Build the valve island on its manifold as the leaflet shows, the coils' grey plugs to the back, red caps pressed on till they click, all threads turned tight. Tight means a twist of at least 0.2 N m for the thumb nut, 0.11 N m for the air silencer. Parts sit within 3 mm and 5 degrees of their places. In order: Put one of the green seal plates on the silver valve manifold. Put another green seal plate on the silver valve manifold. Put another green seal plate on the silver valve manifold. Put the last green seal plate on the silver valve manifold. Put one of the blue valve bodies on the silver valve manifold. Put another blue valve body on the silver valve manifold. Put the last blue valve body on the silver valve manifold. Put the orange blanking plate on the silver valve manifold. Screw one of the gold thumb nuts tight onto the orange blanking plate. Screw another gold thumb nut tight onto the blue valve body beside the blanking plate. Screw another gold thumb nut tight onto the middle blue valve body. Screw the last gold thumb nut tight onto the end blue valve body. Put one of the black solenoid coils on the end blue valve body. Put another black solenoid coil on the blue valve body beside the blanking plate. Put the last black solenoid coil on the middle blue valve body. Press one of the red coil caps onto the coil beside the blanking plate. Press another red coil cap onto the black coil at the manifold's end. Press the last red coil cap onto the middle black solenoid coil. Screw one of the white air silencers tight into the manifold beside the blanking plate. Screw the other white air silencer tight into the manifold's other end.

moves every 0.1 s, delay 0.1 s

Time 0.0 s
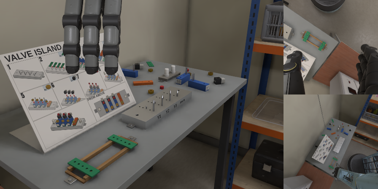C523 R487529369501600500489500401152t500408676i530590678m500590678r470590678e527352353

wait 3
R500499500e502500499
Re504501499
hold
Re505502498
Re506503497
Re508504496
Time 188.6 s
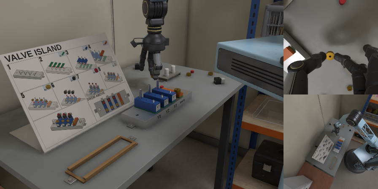C523 R519596529500600501474499597019t500476676i530595676m500518677r470597676e545424474

R514487443e509476468
R514487443499498499500
R514487442
R514487444499498499500
R514489445
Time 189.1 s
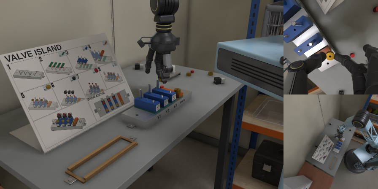C523 R526589500500600500471500596019t500476676i530595676m500518677r470597676e551412458

R511496454499498499500
R508505469
R504509485
R502506494
R501501498499500500500
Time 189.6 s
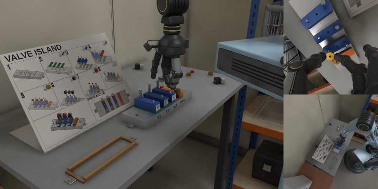C523 R530589483501600500470500595019t500476676i530595676m500518677r470597676e552410453

R500499500
hold
hold
hold
hold
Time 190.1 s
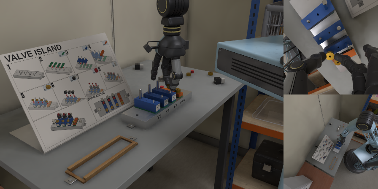C523 R530589483501600499469501595019t500476676i530595676m500518677r470597676e552410453

R500502500
R500504500
R500506500
R500506500
R500504500
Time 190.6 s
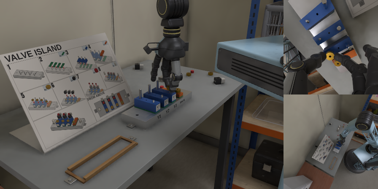C523 R530591483501600499470501595019t500476676i530595676m500518677r470597676e551411455

R500503500
R500502500
R500503500
R500499500
hold
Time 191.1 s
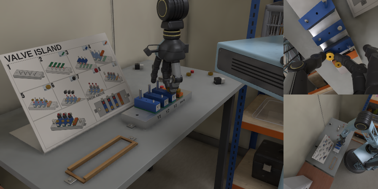C523 R530592483501600499469501595019t500476676i530595676m500518677r470597676e550412456

hold
hold
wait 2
R499500500500512500500t500506498m500492497r500499500
R499500500500524500500t500502499m500497499
R499500500500531500500t500499500m500501500r500501500
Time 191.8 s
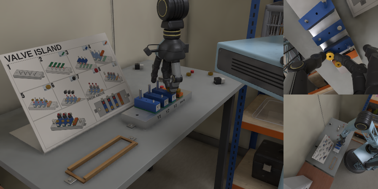C523 R530592483501600499479501598019t500476676i530595676m500518678r470596676e549412454

R499500499500530500500r500501500
R497501494500520500500t500499500m500501500
R498502489
R507502491
R517501496t500501500
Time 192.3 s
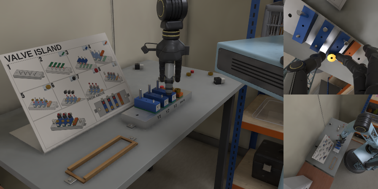C523 R530592481501600500513500599029t500474676i530595676m500526679r470597676e547412451

R517501505500500500500m500491498
R508501512m500491498
R493500513i500507497m500498499r500506497
R483500510i500517491m500502500r500515491
R478499502i500517490m500504501r500515491
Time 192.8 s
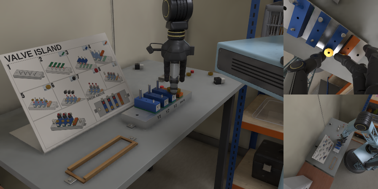C523 R533593484501600499513501599023t500473676i530599675m500519677r470600674e548413453

R480500496i500512492r500513492
R493501488t500506498i500506495
R507500485t500502499i500506496r500506496
R518500491i500508494r500506495
R523500498m500498499
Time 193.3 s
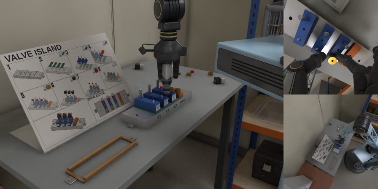C523 R529593481501600500513500599028t500475675i530617663m500527679r470618663e547413450

R519500506m500494498r500505496
R508499512m500494498r500503497
R493500514i500503497m500498500r500505496
R482500510i500505496
R478500501t500501500i500503497m500501500
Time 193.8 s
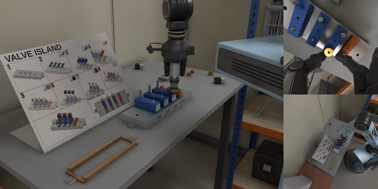C523 R533593484501600499513501599026t500472676i530618663m500522678r470622659e548413454

R480500495t500504500
R494501488t500505499i500505496
R507500486t500502500i500505496r500501499
R518500491
R523500498i500505496m500498500
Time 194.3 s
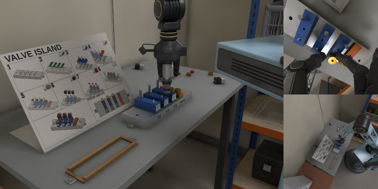C523 R529593480501600500513500599029t500475676i530621660m500527679r470624658e547413451

R518500506m500494499
R508499512m500493499
R493500514m500498500
R483500510
R478500502
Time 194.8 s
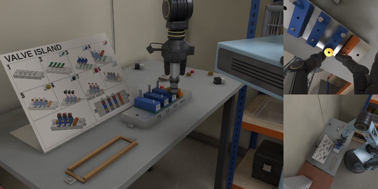C523 R533593484501600499513501599026t500473677i530623659m500522678r470624657e548413454

R480500495t500504499
R493500488t500505498
R507500486
R518500491t500501500
R523500498
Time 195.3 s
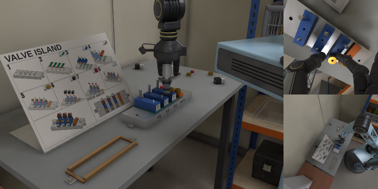C523 R529593481501600500513500599028t500475675i530623659m500527679r470624657e547413451

R518500506m500494498
R508500512m500494498
R493500514m500498499
R483500510
R478499501m500501500
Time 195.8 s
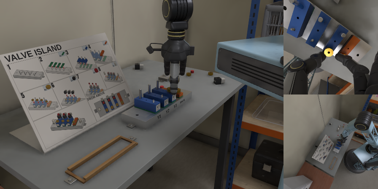C523 R533593484501600499513501599026t500472677i530623659m500522678r470624657e548413454

R480500495
R494500488t500505498
R507500486t500502499
R518500491
R523500498m500498500
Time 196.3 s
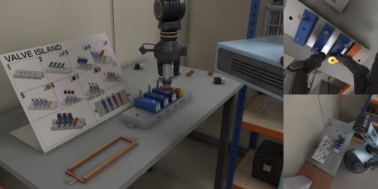C523 R529593481501600500513500599028t500475676i530623659m500527678r470624657e547413451

R518500506m500494499
R508500512m500493499e504500509
R493500514m500498500e495504501
R483500510e489505494
R478500502t500501500m500501500e488505489
